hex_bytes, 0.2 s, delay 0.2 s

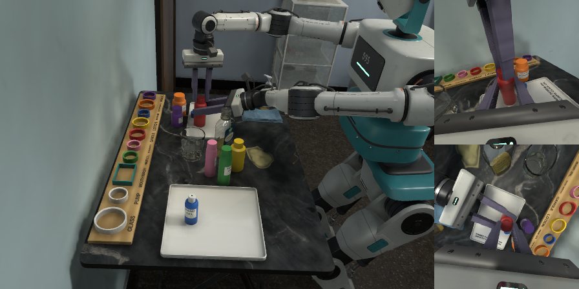R -17 592 1154, 0 100 0, -97 0 -22, 31. L -24 640 1155, -92 34 19, 20 0 98, 40. Base. Camera 710, 4 56 82, 100 -7 0

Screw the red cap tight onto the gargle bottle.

7FB7FD8038087FD9C1DA1800800800800800800BFA800800800
